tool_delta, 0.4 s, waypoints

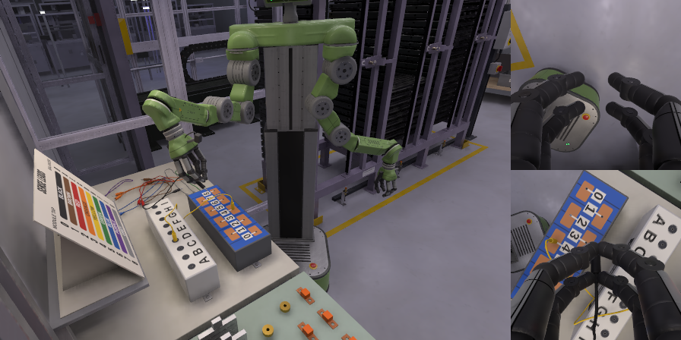R -209 485 834, 37 92 -16, -41 1 -91, 0, tips 18 -2 147, 18 8 148, -18 8 146, -18 -9 146. L 627 917 1331, 1 100 0, 37 0 -93, 24, tips 18 20 146, 18 -20 147, -18 -20 147, -18 20 147. Base. Camera 1586, -3 49 87, 100 6 0

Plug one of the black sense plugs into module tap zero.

R564513548510475466500t500513493i500480491m500485493r500514494 L501500500500500500499i500500500m500500500r500500500 B500500500
